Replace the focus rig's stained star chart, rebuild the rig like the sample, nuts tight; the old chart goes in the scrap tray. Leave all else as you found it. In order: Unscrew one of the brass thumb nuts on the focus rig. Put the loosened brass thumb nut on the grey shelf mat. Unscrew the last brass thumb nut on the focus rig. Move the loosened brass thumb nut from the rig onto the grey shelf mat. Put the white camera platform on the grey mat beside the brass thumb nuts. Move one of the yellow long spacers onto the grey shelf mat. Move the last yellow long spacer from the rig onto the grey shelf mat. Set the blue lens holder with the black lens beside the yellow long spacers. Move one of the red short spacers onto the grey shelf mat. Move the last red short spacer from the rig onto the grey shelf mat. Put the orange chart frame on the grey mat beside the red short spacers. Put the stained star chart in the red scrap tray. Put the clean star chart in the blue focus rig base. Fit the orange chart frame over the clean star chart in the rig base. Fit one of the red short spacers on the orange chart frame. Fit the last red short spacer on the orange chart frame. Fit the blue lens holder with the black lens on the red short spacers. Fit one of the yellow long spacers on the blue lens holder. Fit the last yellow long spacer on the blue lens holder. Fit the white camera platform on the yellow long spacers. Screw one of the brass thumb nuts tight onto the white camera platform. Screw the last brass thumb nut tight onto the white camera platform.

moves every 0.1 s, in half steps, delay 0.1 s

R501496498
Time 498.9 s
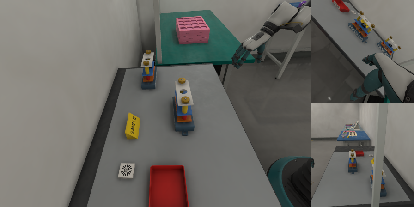C542 R607605428500600500403500475096t515488623i521606624m504606625r487607622l472604602e697514452

R495490497
R482482495
R462466490
R446454484
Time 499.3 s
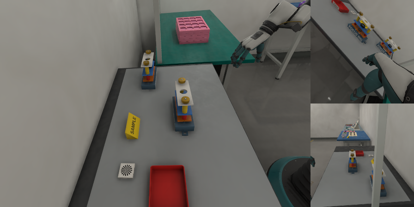C542 R604602427500600500403500475096t515488623i521606624m504606625r487607622l472604602e696516452

R434444479
R431444478
R440450479
R456462485
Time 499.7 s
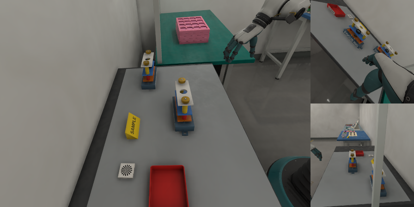C542 R591593424500600500403500475096t515488623i521606624m504606625r487607622l472604602e693531446

R474476491
hold
hold
hold
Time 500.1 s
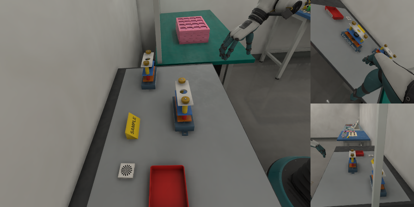C542 R588590423500600500403500475096t515488623i521606624m504606625r487607622l472604602e691535443

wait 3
R501494498
hold
R501494498
hold
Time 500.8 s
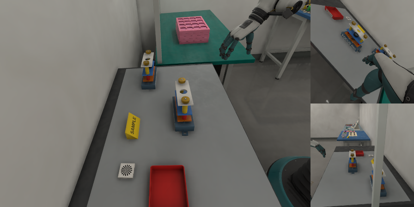C542 R588589423500600500403500475096t515488623i521606624m504606625r487607622l472604602e691534443

hold
hold
B501497505
B503488517
B506476532
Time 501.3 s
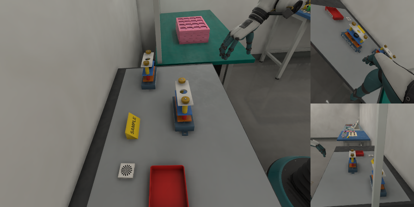C542 R586589421500600500404500473096t515488623i521606624m504606625r487607622l472604602e688534444

B509465547
B512457559
R494502501 B514453566
B515452567
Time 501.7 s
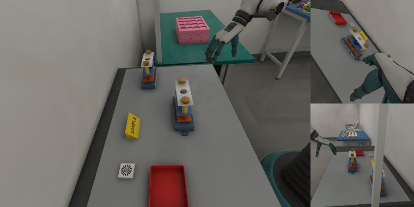C542 R564590414500600500409500458096t515488623i521606624m504606625r487607622l472604602e661534451

B514455562
B512461555
B508470543
B505481528
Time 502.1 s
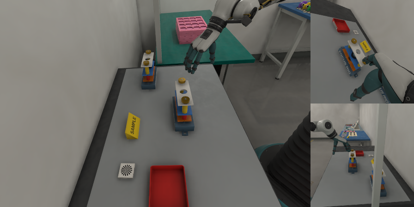C542 R542590401500600500417500444096t515488623i521606624m504606625r487607622l472604602e633534454

hold
hold
hold
hold
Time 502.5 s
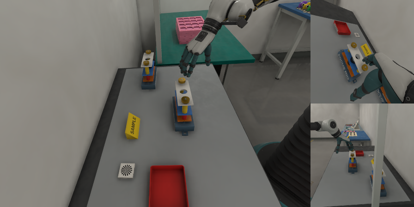C542 R541589398500600500418500443096t515488623i521606624m504606625r487607622l472604602e629534454

hold
hold
hold
hold
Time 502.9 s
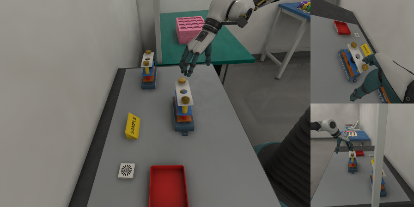C542 R540590399500600500418500443096t515488623i521606624m504606625r487607622l472604602e629534454

hold
hold
hold
hold
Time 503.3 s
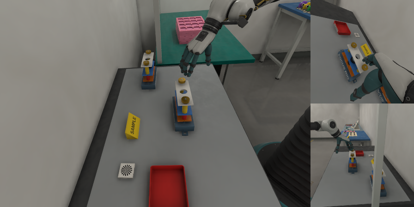C542 R541589399500600500418500443096t515488623i521606624m504606625r487607622l472604602e629534454

Rr500498500
Ri501500500m501500500r500475500l501490505
Ri502500500m502500500r501445484l504460505
Rr502440459l507437484
Ri502500500r503460446l506447458
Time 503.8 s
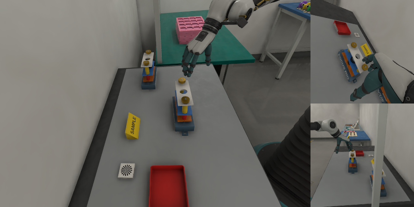C542 R541589399500600500418500443096t515488623i523605624m506606625r488554607l476565607e629534454

Rr501486460l503474456
Rr501498482l501496471
hold
R500496496t500506501i500491501m500493500r500500498l500500495
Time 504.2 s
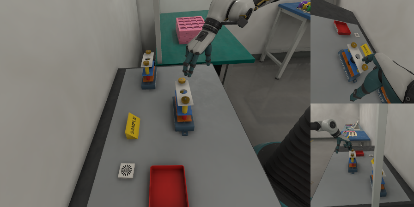C542 R541589399500600500418500443096t515488623i524605624m506606625r490540567l479539562e629534454

R494492481t500512501i500485501m500488500r500500499
R485486465t500513501i500486501m500488500
R473478439t500513500i500489500m500488500
R467472421500502500500t500512500i500489500m500488500
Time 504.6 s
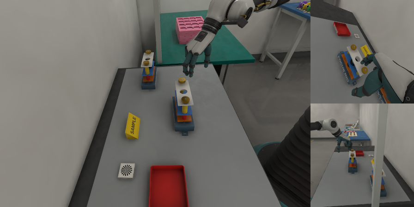C542 R538588394500600500418500443075t515502624i524589626m506593625r490540566l478539560e628542447

R462468408t500513500i500490500m500488500
R463470413t500506500i500496500m501494500
R472476431t500505500i500497500m501495500
R482482454t500505500i500496500
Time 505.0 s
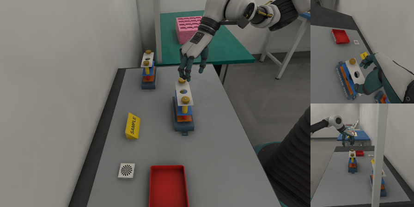C542 R531583377500600500418500443055t515512624i524581626m507582625r490540566l478539560e621554423

R492488477t501523496i499487498m499488497r500500498l501501498
Rt500510499i500495499m499494499r500500499l501500499
Rt500496500i500503500m500501500r500500501l501500500
Rr500500501l500500501
